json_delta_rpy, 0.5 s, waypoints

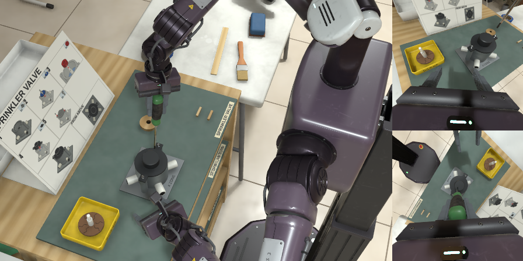R 482 14 306, 1 19 -98, 76 63 13, 29. L 423 218 130, 63 -43 -65, -57 -82 0, 76. Base. Camera 91 801 1434, 19 -55 -81, -94 -35 1

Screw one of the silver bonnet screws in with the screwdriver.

{"right": {"position": {"x": 10.4, "y": 94.1, "z": -29.5}, "rotation": {"roll": -10.5, "pitch": -0.1, "yaw": 18.8}, "grip": 0.00}, "left": {"position": {"x": -0.3, "y": 0.4, "z": 0.0}}, "base": {"forward": -0.1, "left": -0.1, "turn_left": 0.0}}
